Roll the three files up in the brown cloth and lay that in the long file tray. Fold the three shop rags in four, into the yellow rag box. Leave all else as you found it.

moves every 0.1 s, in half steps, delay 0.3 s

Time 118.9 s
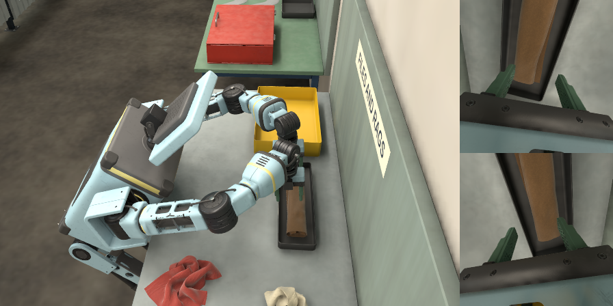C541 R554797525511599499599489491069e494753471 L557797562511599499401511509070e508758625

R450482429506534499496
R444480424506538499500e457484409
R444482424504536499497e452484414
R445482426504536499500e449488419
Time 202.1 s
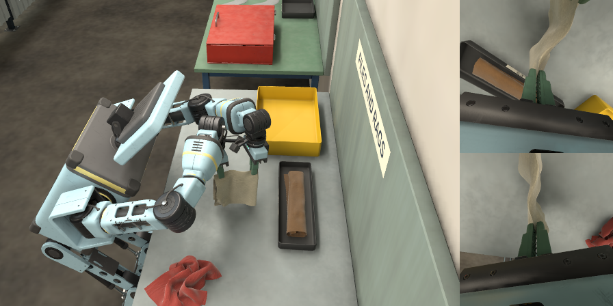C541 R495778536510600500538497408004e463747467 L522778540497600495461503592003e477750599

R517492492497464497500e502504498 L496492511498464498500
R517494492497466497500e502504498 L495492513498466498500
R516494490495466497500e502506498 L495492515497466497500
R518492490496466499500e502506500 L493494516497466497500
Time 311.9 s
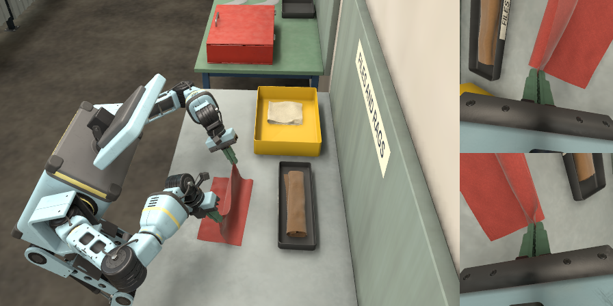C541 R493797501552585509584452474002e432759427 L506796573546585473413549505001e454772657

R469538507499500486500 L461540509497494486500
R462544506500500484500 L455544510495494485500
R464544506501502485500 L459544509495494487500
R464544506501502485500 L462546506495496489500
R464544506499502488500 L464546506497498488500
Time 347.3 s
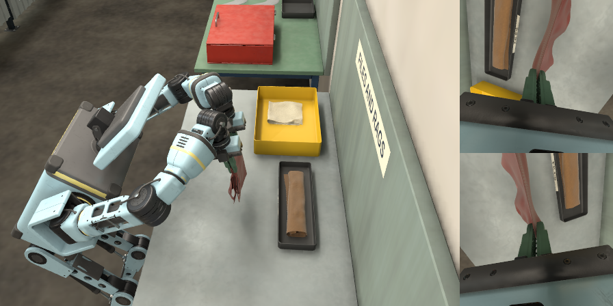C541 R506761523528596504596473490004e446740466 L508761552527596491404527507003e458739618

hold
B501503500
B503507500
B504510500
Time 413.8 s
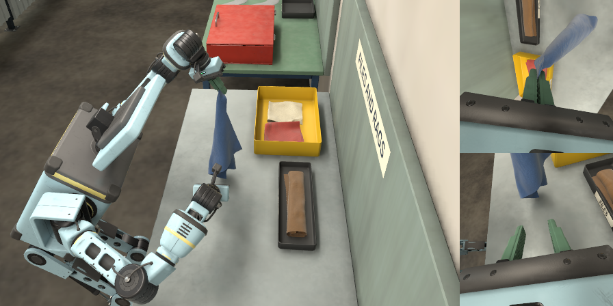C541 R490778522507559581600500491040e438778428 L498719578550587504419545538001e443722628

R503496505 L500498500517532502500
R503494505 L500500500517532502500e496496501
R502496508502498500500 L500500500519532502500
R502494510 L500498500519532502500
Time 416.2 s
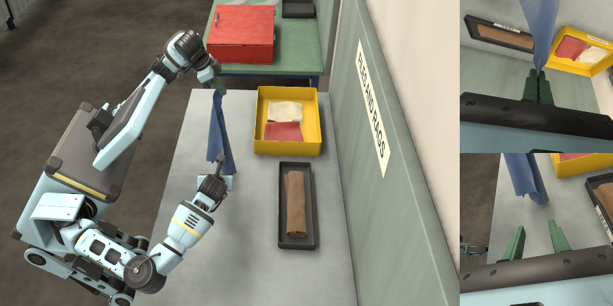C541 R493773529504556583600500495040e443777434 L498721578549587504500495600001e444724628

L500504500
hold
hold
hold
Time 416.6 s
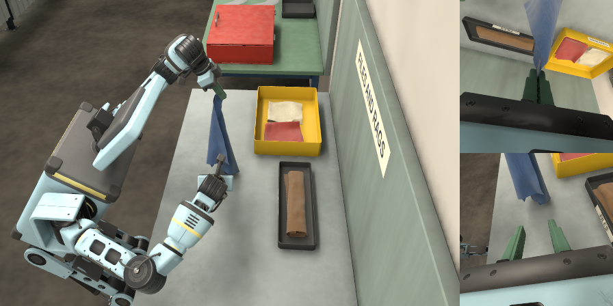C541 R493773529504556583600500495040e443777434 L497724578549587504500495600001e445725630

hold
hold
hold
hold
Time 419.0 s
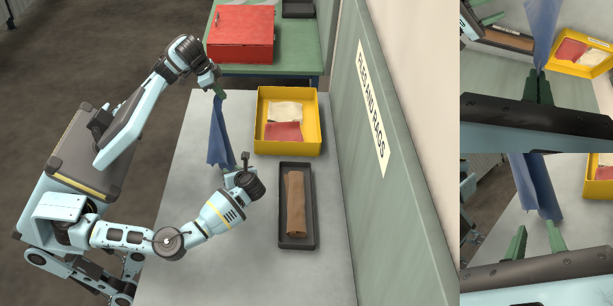C541 R504783551465541584592501539034e457782474 L498724578549587504500495600001e445725630

R502500500500500500500
hold
hold
hold
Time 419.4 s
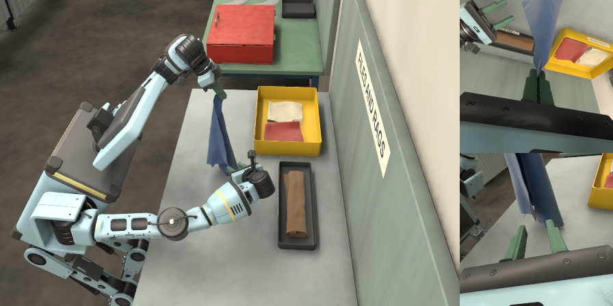C541 R505785555458538582589500546034e458780483 L498724578549587504500495600001e445725630

hold
R500500498
hold
R502500498
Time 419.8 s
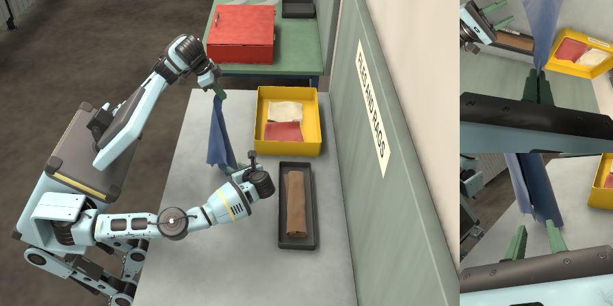C541 R505785555458538582589500546034e458780483 L498724578549587504500495600001e445725630

hold
hold
R492504512500500500496
R484508522500500500492
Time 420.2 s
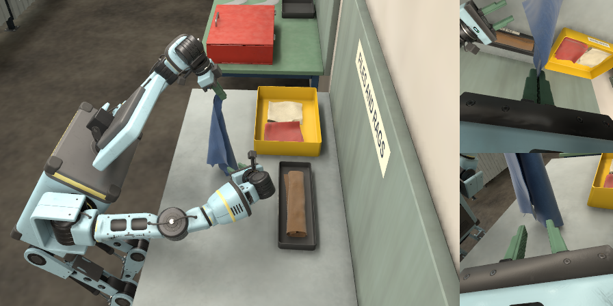C541 R506785554458538582589500546034e458780483 L498724578549587504500495600001e445725630

R485510524
R487508523
R485510524
R485512524500500500497e501508496
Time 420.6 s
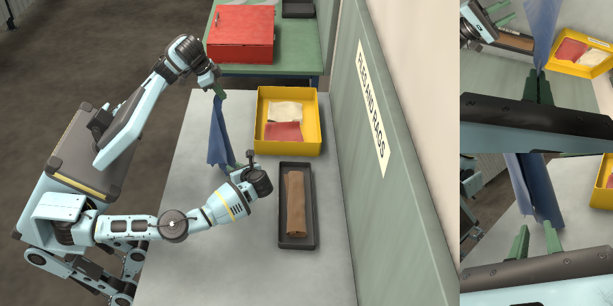C541 R503787558458538582589500546026e458782482 L498724578549587504500495600001e445725630

R489510523
R489508523
R490508519
R493506514
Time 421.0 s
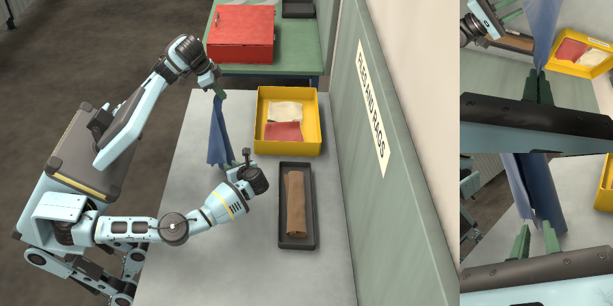C541 R500789563458538582589500546023e458784481 L498724578549587504500495600001e445725630

hold
hold
R500502500500500500493
hold
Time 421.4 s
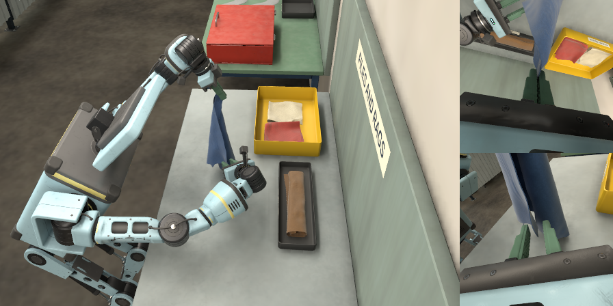C541 R499790567458538582589500546023e458786482 L498724578549587504500495600001e445725630

R500500500
hold
R500500500500500500495
R500500500
R500500500500500500497
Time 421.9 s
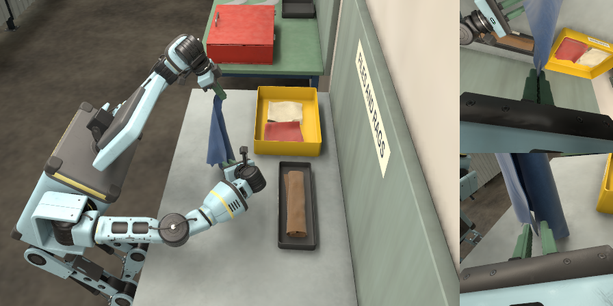C541 R499790567458538582589500546016e458786482 L498724578549587504500495600001e445725630

hold
R500500500500500500495
hold
hold
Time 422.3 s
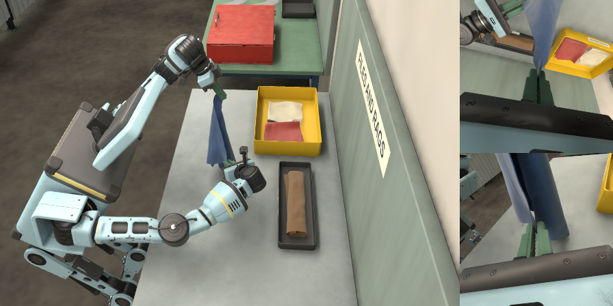C541 R499790566458538582589500546006e458786482 L498724578549587504500495600001e445725630

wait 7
R499488486496506499500
R496476472491514496500
R495470466489516494500
R493470469489516496500
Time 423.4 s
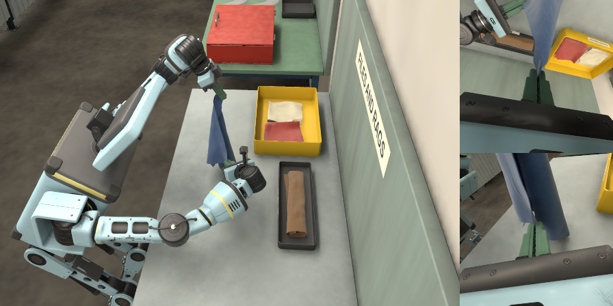C541 R499790566458538582589500545002e458786480 L498724578549587504500495600001e445725630

R495472470489514496500
R495474470491514496500
R496484482495508497500e496482472
R499494494498502498500
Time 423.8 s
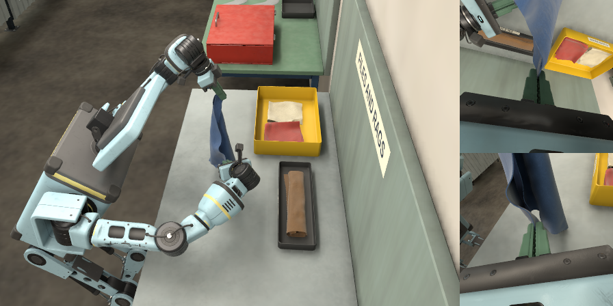C541 R497784559470547583594501534002e457783468 L498724578549587504500495600001e445725630

hold
hold
hold
hold
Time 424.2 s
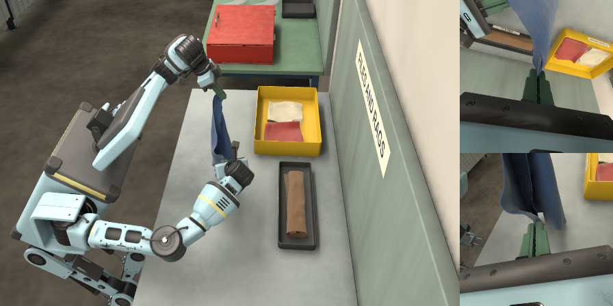C541 R497781556474550583596500529002e456780464 L497724578549587504500495600001e445725630

hold
hold
R492490483498504498500 L494500499493490506500
R484480467493508497500 L488500501486480511500e495494497
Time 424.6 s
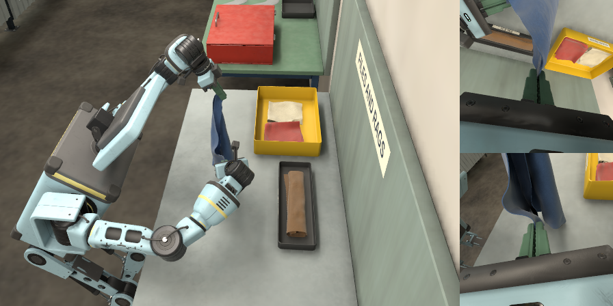C541 R497781556474550583596500530002e456780464 L498724578549587504500495600001e445725630

R483476461491510498500 L484500500484478512500e492490500
R482478463491510498500 L484500500484478512500e490490502
R482478465491508498500 L486500501482476512500e492492502
R482476465491508498500 L488502501482476512500e492494502
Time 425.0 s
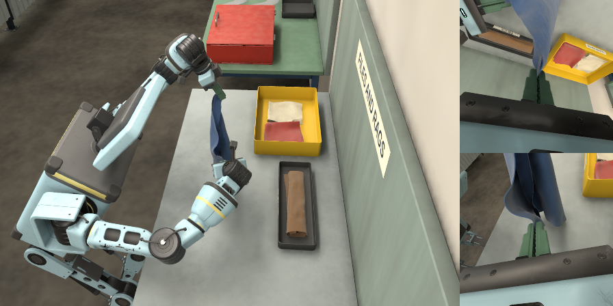C541 R495778551478553582597500526002e454778457 L496725578543590503491502600001e444724630

R482476465491508496500 L486502501485476514500e494496501
R482476465493508495500 L484502500484476512500e497498505
R482476465493508497500 L485504497482476512500e498502509
R484476465491508498500 L487506497482476512500
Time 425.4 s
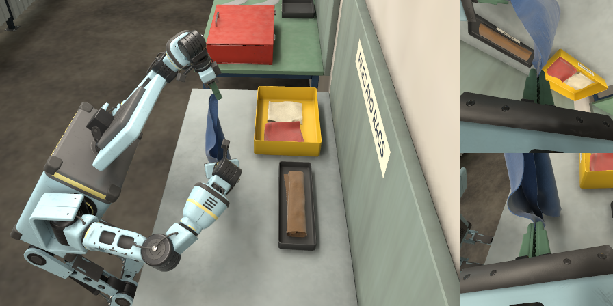C541 R491773544485559579598500519002e451773449 L493725578535594498472512595001e443723630

R484474467491508498500 L487506497484476512500
R482474467491508498500 L485508497485476514500
R482476467491508498500 L485508497483478514500
R483476469491508498500 L485508497482478512500
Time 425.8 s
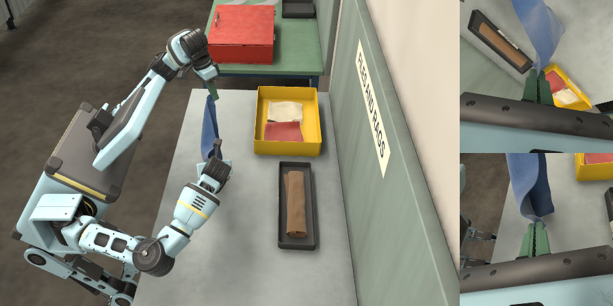C541 R487767536491564576599498513002e447769442 L489726578527596491454521586001e443724632

R483476469491508498500e478470476 L485508497484476512500
R483476469491510496500e476474473 L485510495484476512500
R483474469491510496500e479478478 L484510493482476512500
R483474469491508498500e482478483 L485512495482476512500
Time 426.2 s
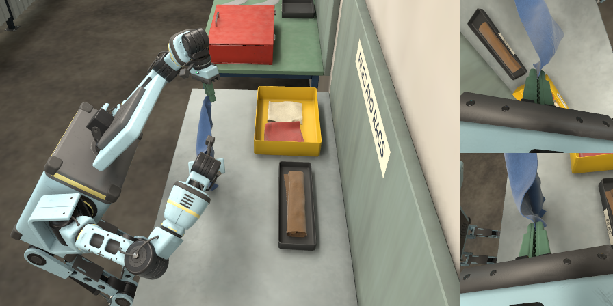C541 R483762529497569572600497507002e443763437 L486728577520597483438526574001e443726636

R483476471491508498500e482478485 L487512495484478512500
R483476471491508498500e480478484 L486512493485478514500
R481476471491508498500 L484514493483476514500
R483474471493508497500 L484516493482476512500
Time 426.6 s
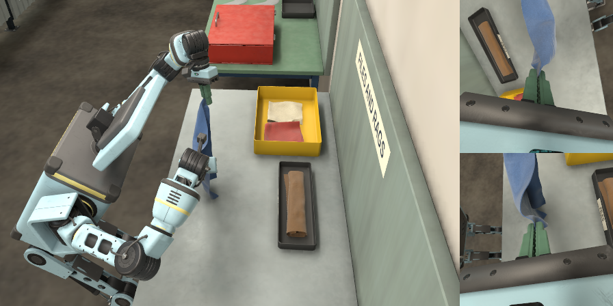C541 R479756522504573568600495500002e438758433 L483730576515595474423528557001e443728641

R483474471493508495500 L486516493484476512500e506526525
R484474473491508496500 L486516491484478512500e507526521
R484474473491510498500 L486516491484478512500e505528523
R482474475491510498500 L484516491483476514500e507532523
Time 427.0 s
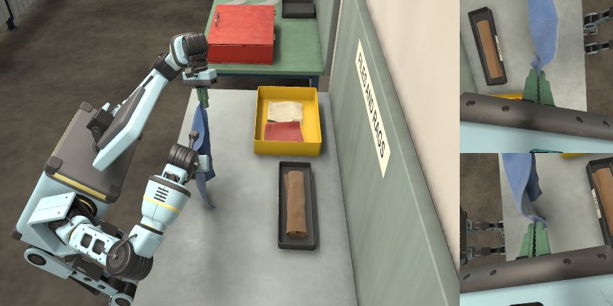C541 R475751516509577563600493495002e434754430 L479734575512593465412526539001e443732646

R482474475491508498500 L485518489483476514500e503528524
R484474475491508498500 L485520489484476512500e503530524
R485472477491508498500 L485520487484476512500e505532521
R485474479493508495500 L487518488484478512500e500526520
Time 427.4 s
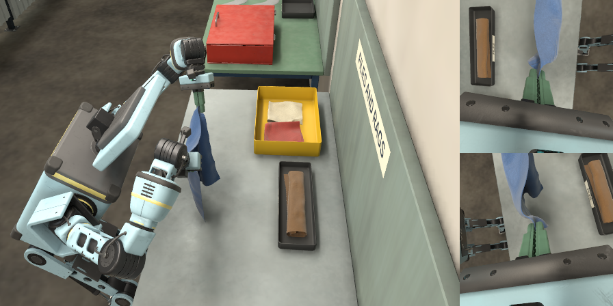C541 R471745510515581557599490489002e430749428 L476737572510589455404520519001e444739651

R489484486495506497500 L492510493490488508500e499516513
L495504497497496503500
hold
hold
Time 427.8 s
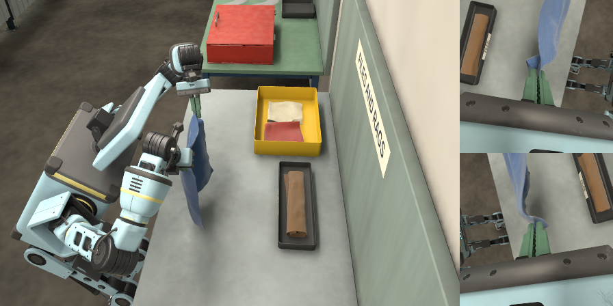C541 R468739505520584551598487483002e427745428 L473741570511584447401514501001e444744655

hold
hold
hold
hold
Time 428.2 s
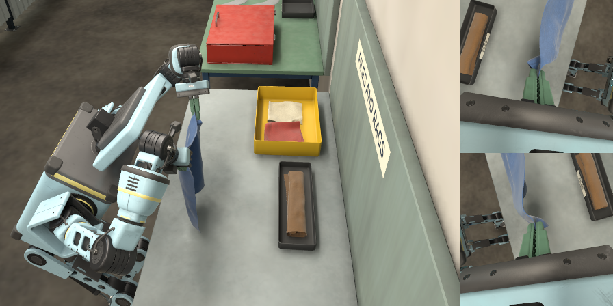C541 R467739505520584550598487483002e427745428 L473742570511584446401513500001e444744656

hold
hold
hold
hold
